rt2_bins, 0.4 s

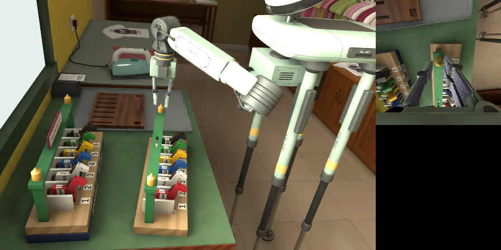R 600 63 1045, 0 0 -100, -98 20 0, 25. Base. Camera 756 1027 1524, -23 -83 -50, -97 20 10

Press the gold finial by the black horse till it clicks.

0 128 128 127 128 128 128 226 128 128 128
